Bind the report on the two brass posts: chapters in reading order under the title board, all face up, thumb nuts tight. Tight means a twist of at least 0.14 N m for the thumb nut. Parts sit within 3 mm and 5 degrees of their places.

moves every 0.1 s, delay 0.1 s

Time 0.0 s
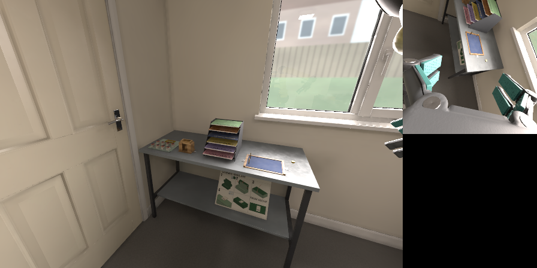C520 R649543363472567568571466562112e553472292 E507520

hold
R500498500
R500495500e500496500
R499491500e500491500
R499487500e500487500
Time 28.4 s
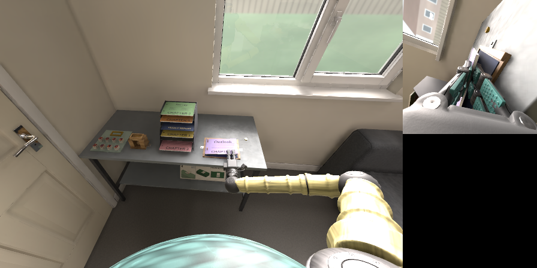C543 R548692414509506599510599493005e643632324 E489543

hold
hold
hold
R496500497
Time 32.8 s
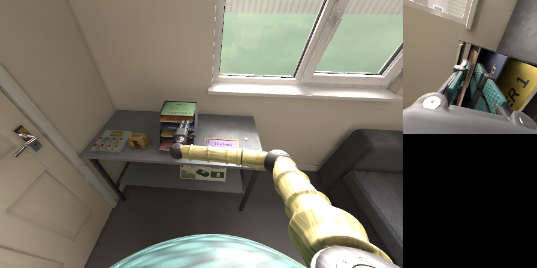C543 R475656447509500600500600500016e584640357 E489543

R501499513
R500500508
hold
hold
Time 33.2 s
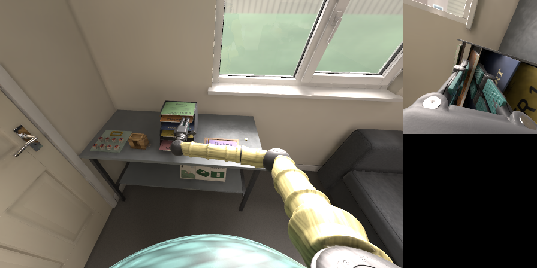C543 R475656450509500600500600500016e583639358 E489543

hold
R500500499500500500484
hold
hold
R500499500
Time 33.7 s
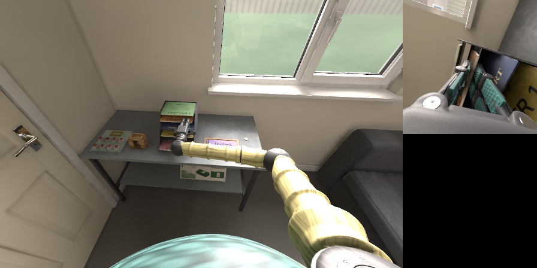C543 R475656450509500600500600500005e584639358 E489543

R500499499
R499496491
R498494480
R497495467
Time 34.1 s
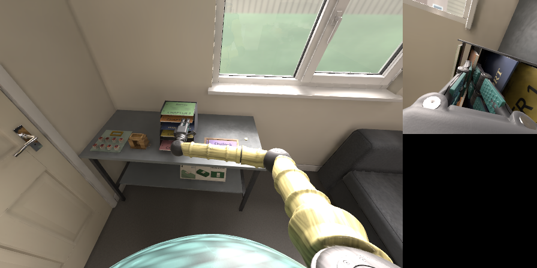C543 R475655448509501600500600499005e585639357 E489543

R495498457501500500500
R495499451
R495499449
R496499453
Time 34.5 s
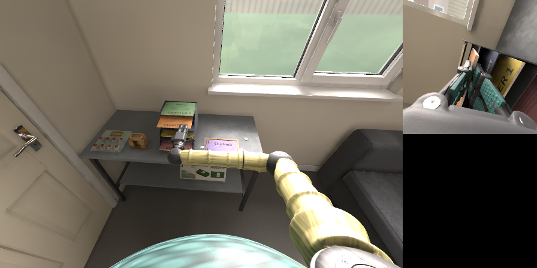C543 R474655429509501600500600499005e587643354 E489543

R499499459
R509499468
R520500475
R532500485500500499500
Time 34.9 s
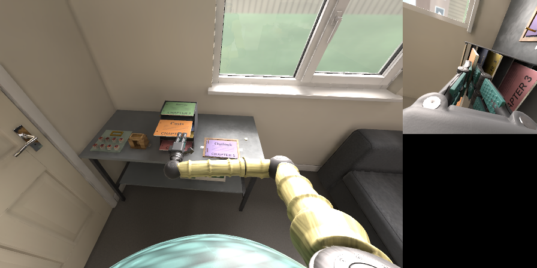C543 R476655412509501600500600499005e592646351 E489543

R540500493
R547499496
R551499496
R553500496500501499500
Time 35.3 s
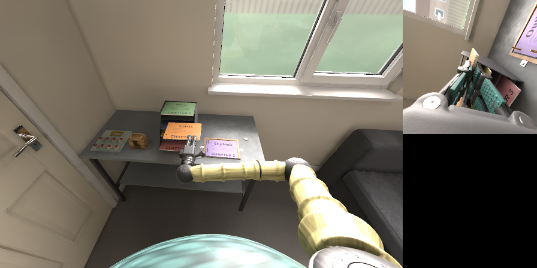C543 R494655408508501600501600499005e611641345 E489543

R552500496e548486478
R552500495500500499500e548484475
R552500495500500499500
R552500495
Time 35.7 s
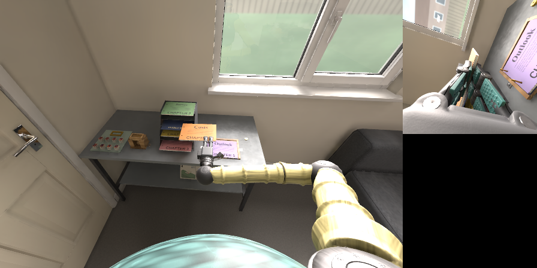C543 R516655406508502600503600498005e632633335 E489543

R551501496500500499500
R550507498499500499500
R547515502
R537527507500501499500e521494479
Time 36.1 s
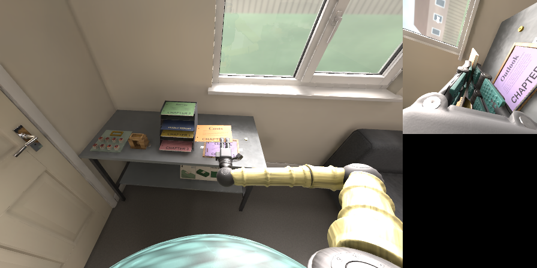C543 R539657405508503600504600497005e649623324 E489543

R527537512500501498500
R520542514499500498500
R515540514
R511530511499500499500
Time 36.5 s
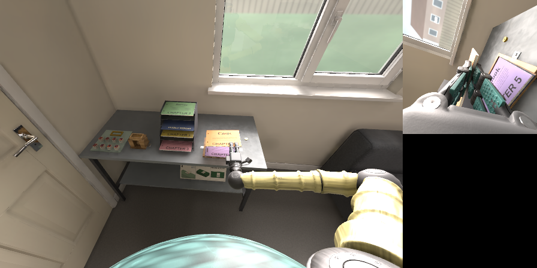C543 R550673411508503600507600496005e651625320 E489543

R508519509
R505509505
hold
hold
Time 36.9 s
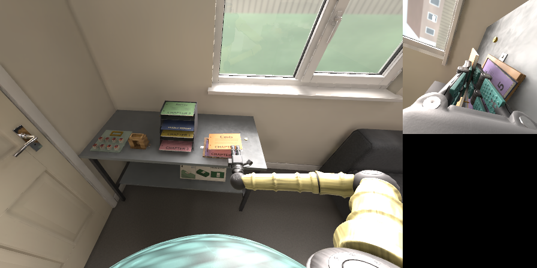C543 R553681414508504600508600495005e650626320 E489543

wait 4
R499499500
hold
hold
hold
R494500497500501500500
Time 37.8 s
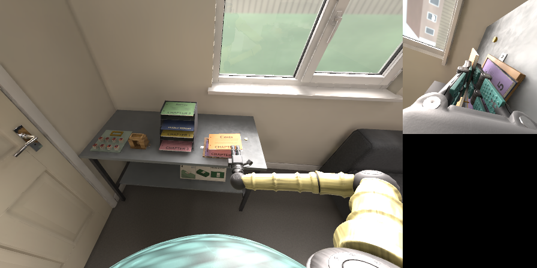C543 R553681414509504600508600495005e650626320 E489543

R489502495500502499500
R487503494500502499500
R488503495
R493502497500501500500
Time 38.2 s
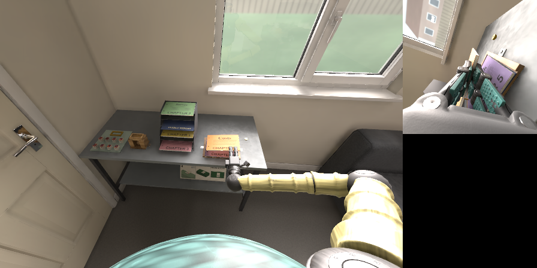C543 R549682412511505599509599494005e647629322 E489543

R497503500e497506499
R499503502501500500500
R500503502
R500504501
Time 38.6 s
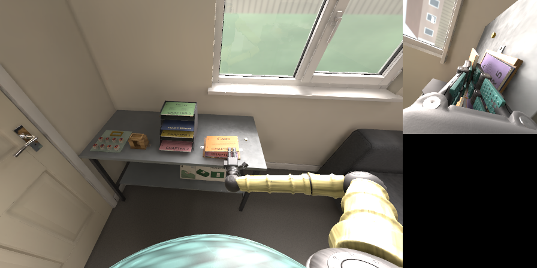C543 R548684412511505599509599494005e645631322 E489543

R499506499
R499509499
R499511499
R499513500
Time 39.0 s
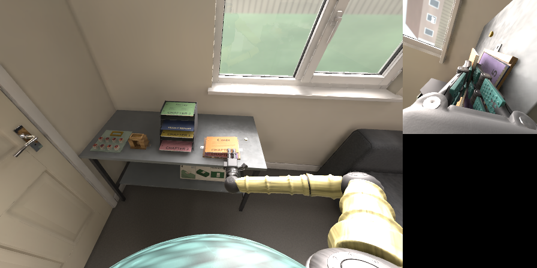C543 R548688412512504599509599495005e644633323 E489543

R499512500
hold
R499501500
hold
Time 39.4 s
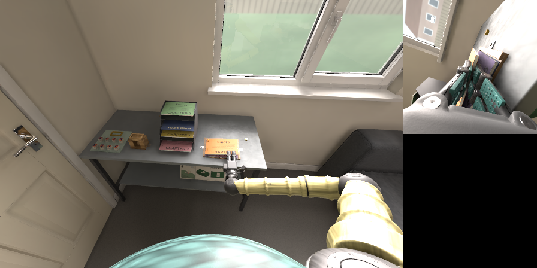C543 R548691412512505599509599494005e643634323 E489543

hold
R499499500500500500510
hold
hold
hold
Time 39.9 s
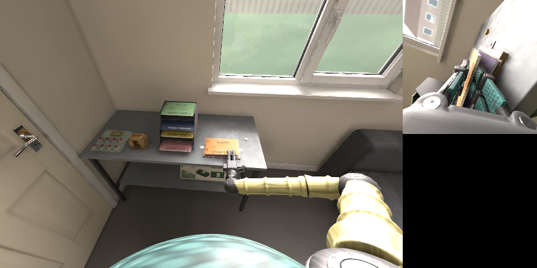C543 R548691412512505599509599494016e643634323 E489543

R497500496
R490500490
R482500482
R474499474
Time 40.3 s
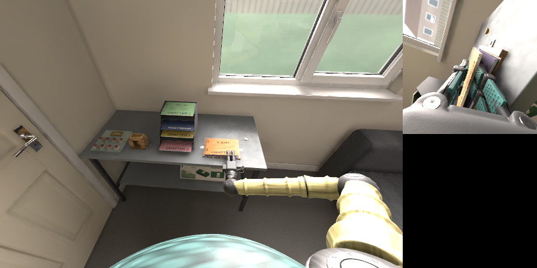C543 R545691409511505599509599494016e641636323 E489543

R468500473
R461500479e477523507
R456501488500500501500
R452501496500500502500
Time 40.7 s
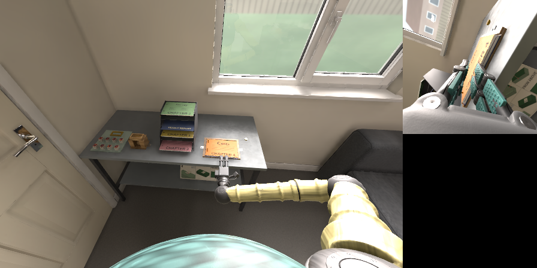C543 R530691400511505599509599494016e632645326 E489543

R450500500500499502500
R450500501500499502500
R450501500500499502500
R450501500500500502500
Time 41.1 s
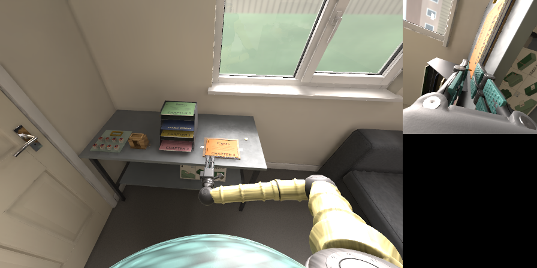C543 R512691399510505599506600494016e619651332 E489543

R449501500500500502500
R449501500500499503500
R452501500
R457500501500499502500
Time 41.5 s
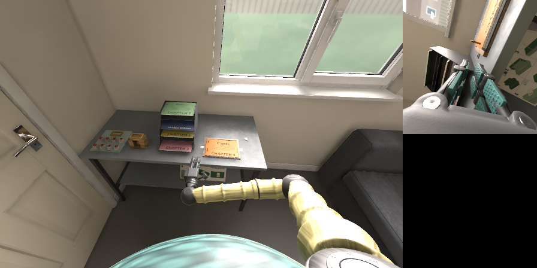C543 R487692400510505599502600495016e596660338 E489543

R464500507
R473500516500499501500
R483500522500499501500
R493499521
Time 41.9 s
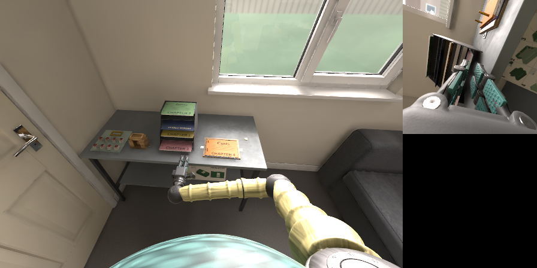C543 R473692404509505599500600495016e584662341 E489543

R499500515
R500500506
R500500501
hold
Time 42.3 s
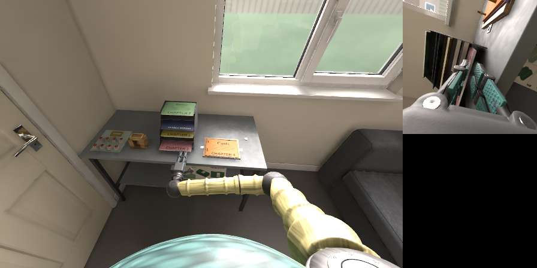C543 R472692410509505599500600495016e583661342 E489543

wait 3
R500500500
hold
hold
R501499507
R502499514
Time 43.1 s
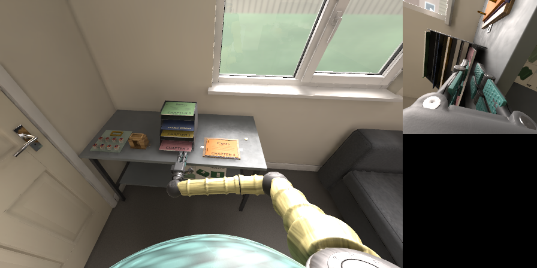C543 R472692411509505599500600495016e583661342 E489543

R502499518
R501499518
R501499517
R501500514
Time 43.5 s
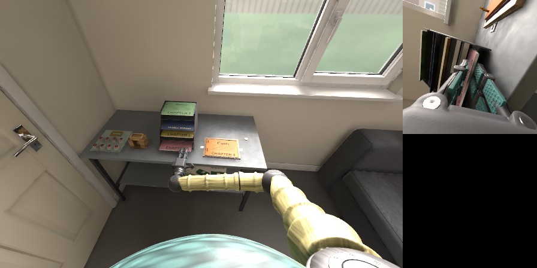C543 R473692419509505599500600495016e583659344 E489543

R501500508
hold
hold
hold
R500500500500500500484
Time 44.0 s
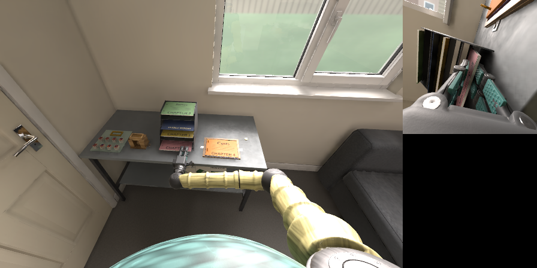C543 R473692421509505599500600495016e583658344 E489543

hold
hold
hold
R499499494501500500500
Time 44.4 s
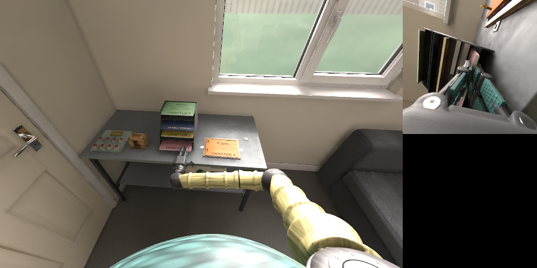C543 R473692421509504600500600496006e583658344 E489543

R498495485503500500500
R497494473504500500500
R496496460
R495499451
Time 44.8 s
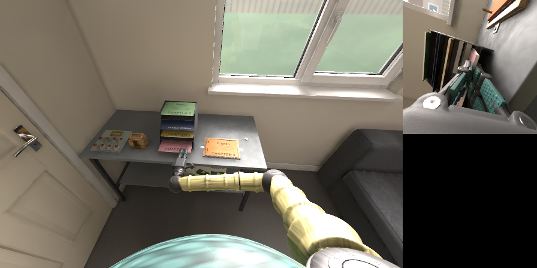C543 R472690412508501600500600499005e584661342 E489543

R495498448
R496498450
R497499455e499516484
R505499464e507521476
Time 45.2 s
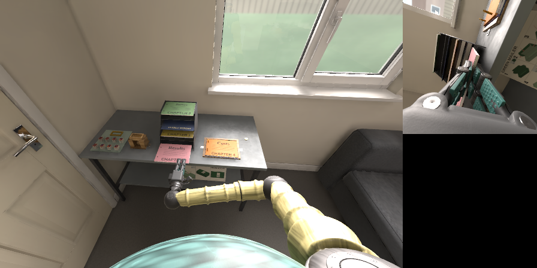C543 R471690390508501600500600499005e584667336 E489543

R517497473e518515477
R530495482501500499500
R540493491
R546493495
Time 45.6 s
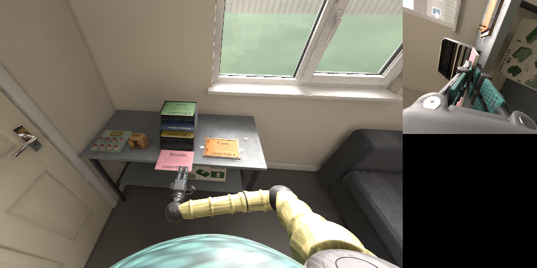C543 R480688380508501600501600499005e596669329 E489543

R551493496500501499500
R553492496
R553492496500501499500
R554492496
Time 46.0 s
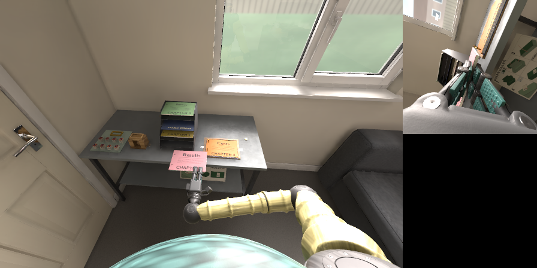C543 R502685378508502600502600498005e617660325 E489543

R553492495500501499500
R552492497
R551493501500501499500
R547494511
